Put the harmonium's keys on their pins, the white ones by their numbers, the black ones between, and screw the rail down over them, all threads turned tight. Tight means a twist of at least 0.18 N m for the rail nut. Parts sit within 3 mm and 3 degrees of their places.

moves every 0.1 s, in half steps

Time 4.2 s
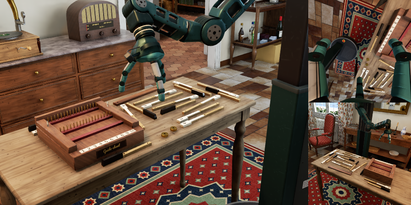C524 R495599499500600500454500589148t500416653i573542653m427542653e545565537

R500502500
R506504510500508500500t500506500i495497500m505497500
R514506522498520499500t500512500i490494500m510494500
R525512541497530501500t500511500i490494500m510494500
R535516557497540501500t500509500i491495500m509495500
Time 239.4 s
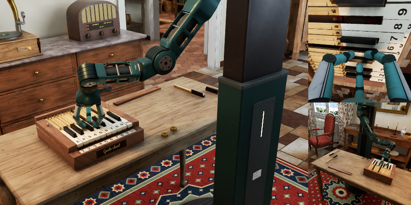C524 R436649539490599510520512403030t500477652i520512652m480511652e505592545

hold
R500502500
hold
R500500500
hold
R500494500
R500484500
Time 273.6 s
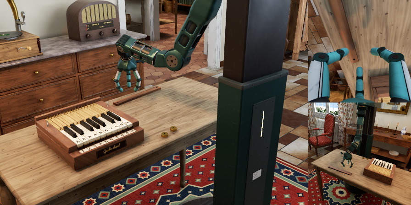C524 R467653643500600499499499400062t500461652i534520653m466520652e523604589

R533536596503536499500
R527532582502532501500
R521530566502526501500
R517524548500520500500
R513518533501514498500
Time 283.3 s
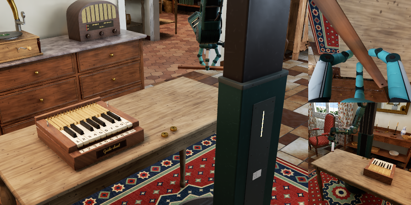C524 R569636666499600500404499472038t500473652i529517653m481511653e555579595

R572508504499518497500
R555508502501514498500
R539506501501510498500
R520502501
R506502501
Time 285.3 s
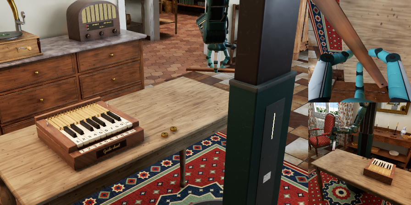C524 R574637660500600500404500472038t500473652i529517653m481511653e558578589

B500500551
R496504505 B501500556
B500500561
B500500566
R502500496 B499500570
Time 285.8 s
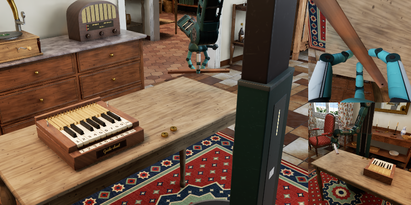C524 R552637659501600500411501455038t500473652i529517653m481511653e549578585

B500500574
B500500578
B500500581
B499500583
B500500585
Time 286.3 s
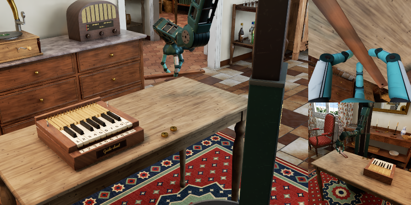C524 R518637647501600500429501429038t500473652i529517653m481511653e539578577

R501500498 B500500587
B500500587
B499500587
B500500588
R500502500 B500500587
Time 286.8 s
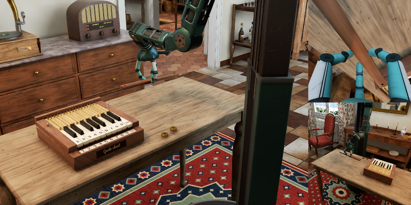C524 R492637627501600500452501412038t500473652i529517653m481511653e531578565

B500500585
B499500584
B500500582
B500500578
B500500574
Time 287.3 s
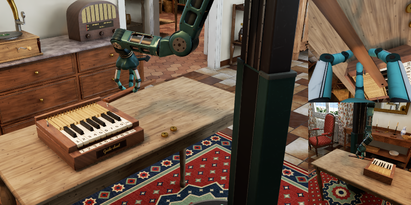C524 R471637599500600501481501402038t500473652i529517653m481511653e527578552

B499500571
B500500567
B500500562
B500500556
R499502502 B500500551
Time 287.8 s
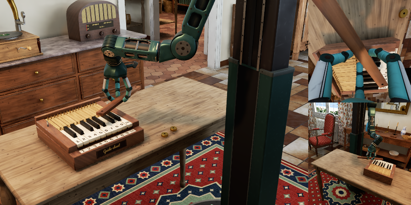C524 R460637570500600501508501400038t500473652i529517653m481511653e526578541

B500500545
B500500540
B500500533
B500500527
B500500520
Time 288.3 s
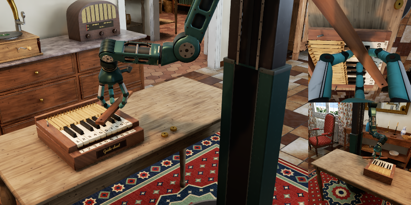C524 R458637555500600501522501402038t500473652i529517653m481511653e527578534

R501502503 B500500513
B500500506
B503500502
B512500500
B524500499
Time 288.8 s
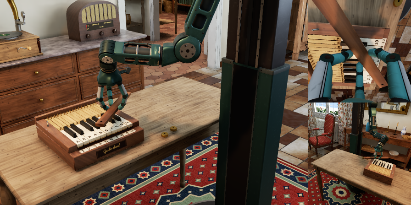C524 R457637552500600500524500403038t500473652i529517653m481511653e526578532

B536500499
B546500499
B555500499
B561500499
B565500500
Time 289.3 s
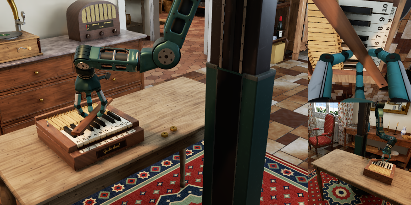C524 R437637535500600501524501403038t500473652i529517653m481511653e507578516

B567500500
B568500501
B566500501
B562500501
B556500500
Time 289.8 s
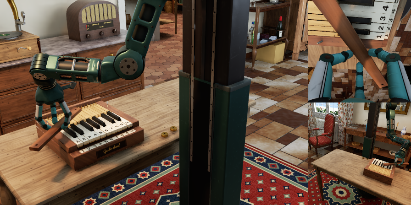C524 R409637512500600501525501403038t500473652i529517653m481511653e480578494

B548500500
B538500500
B527500500
B516500500
B506500499
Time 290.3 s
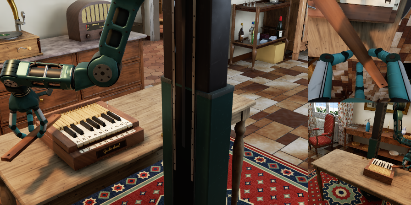C524 R395637501500600501524501403038t500473652i529517653m481511653e466578483

B500500491
B499500478
B500500463
R497502501498502499500 B500500451
B500500440
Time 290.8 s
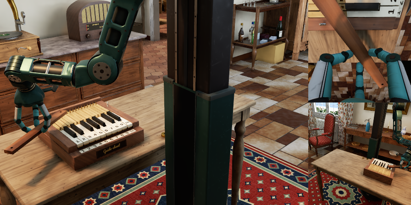C524 R397637512500600500514500401038t500473652i529517653m481511653e465578487

R499502502 B500500432
R503502504 B500500426
B500500424
B500500423
B500500424
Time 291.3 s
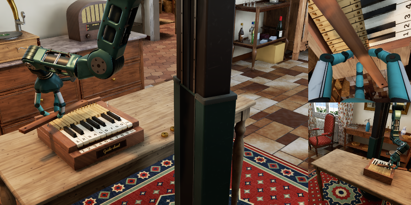C524 R404637539500600500490500400038t500473652i529517653m481511653e464578500

B500500429
B500500437
B500500446
B500500457
R499502497 B500500470
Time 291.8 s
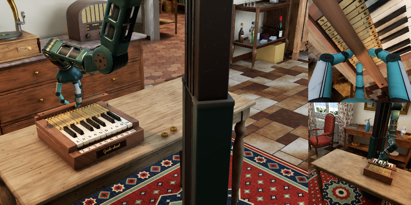C524 R418637564500600499466500406038t500473652i529517653m481511653e466578510

B500500484
R497502496
hold
hold
hold
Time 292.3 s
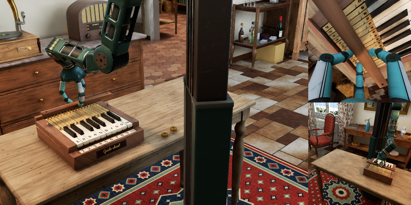C524 R420637566500600500463500407038t500473652i529517653m481511653e467578511

hold
R499508497
R497514492
R497512492
hold
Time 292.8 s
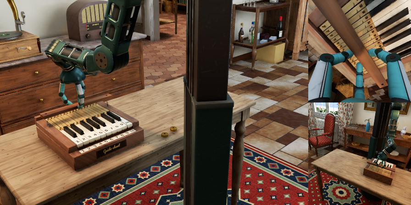C524 R420639565500600500463500407038t500473652i529517653m481511653e466578510

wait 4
R499502502
hold
hold
hold
R502508501502500501500
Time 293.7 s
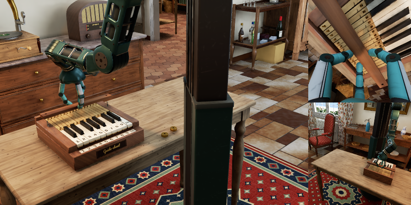C524 R419639565500600500463500407038t500473652i529517653m481511653e466578511

R502514501
R500520500503500499500
R498520499
R498516499
R500512500
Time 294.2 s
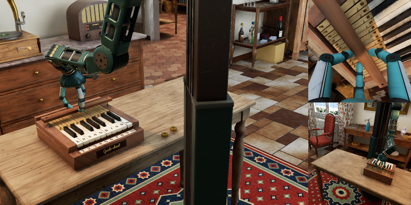C524 R420642565501600501463501407038t500473652i529517653m481511653e466578510

R500510500
R500510500
R500514500
R500520500
R500524500
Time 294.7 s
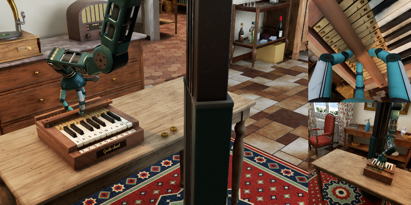C524 R420646565500600501463501407038t500473652i529517653m481511653e466578511

R500524500
R502516501
hold
hold
hold
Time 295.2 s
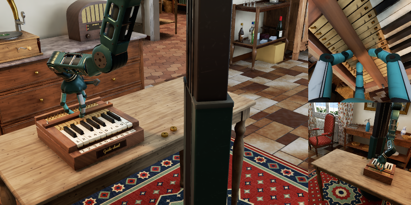C524 R420649565500600501463501407038t500473652i529517653m481511653e466578511

Rt500499500m503498499
Rt500496500i498499499m497502499
Rt500491501i502501500m490506500
Rt500491501i504502500m488507500
Rm489507500
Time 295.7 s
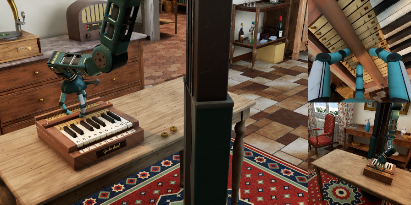C524 R420649565500600501463501407051t500465653i530517653m473516652e466578511

Rt500497500m494503500
hold
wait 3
R498500499
R498498499
R500492500
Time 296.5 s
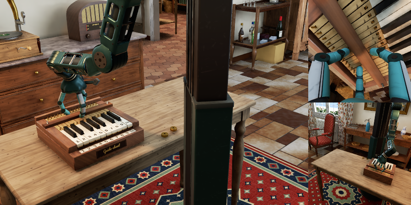C524 R419648565500600501463501407058t500462653i532519653m468519652e466578511

R500482500
R500474500
R500470500
R500476500
hold
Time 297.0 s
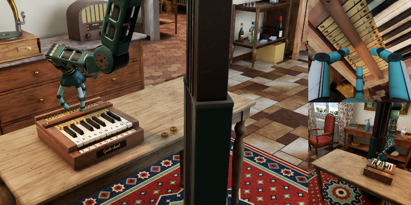C524 R420641565500600501463501407058t500462653i532519653m468519652e467578510

hold
hold
hold
R523498498499502502500t500503500i497498500m502499500
R549494495499504502500t500505500i495497500m504498500
R578494491500506500500t500505500i495497500
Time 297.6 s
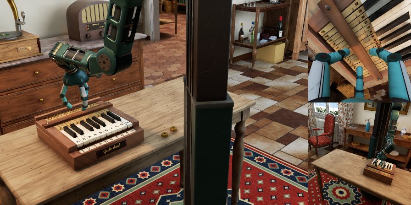C524 R423641565500600501462501407056t500464653i531518653m468518652e471580508

R597494487500508500500t500505500i495497500m504498500
R614498484498510499500t500504500m504498500
R623502484498512499500t500505498i493496497m506496498
R626506483500512500500t500501500i499500500m501499500
R626510483500512500500m501500500
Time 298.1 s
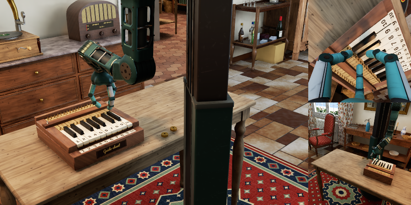C524 R454640560499600500454500411039t500472652i523513651m475514651e489583495

R626514483500512500500
R625518485500512500500
R625528485500512500500
R620538487501514498500
R610550489502514496500
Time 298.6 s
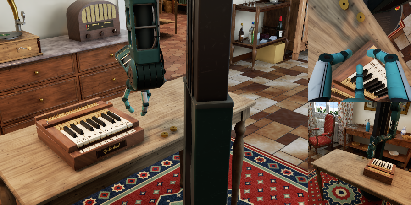C524 R484644556498600500445498417042t500471653i525514653m475515652e494582478

R600560491502514496500
R583560494499510497500
R564554496499508497500
R540546499502506496500
R520538501
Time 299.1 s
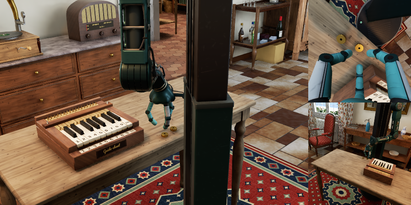C524 R506659554499600500436499423042t500471653i525514653m475515652e488582478

R508522502
hold
hold
hold
R501518498
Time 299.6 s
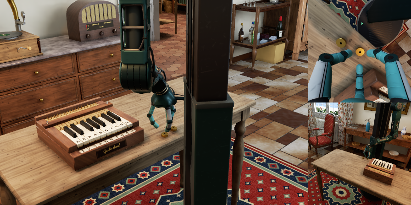C524 R508661554500600501436500423042t500471653i525514653m475515652e488582478

R502534496
R501538498
R502534501
R502528501
R500520500
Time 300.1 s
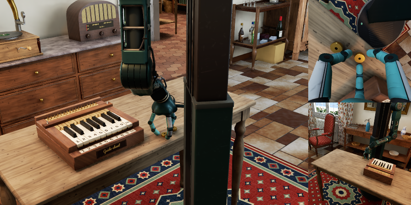C524 R508669553500600500436500423042t500471653i525514653m475515652e488582481

hold
hold
hold
Rt500505500i495497500m503498501
hold
Rt500505500i495497500m504498500
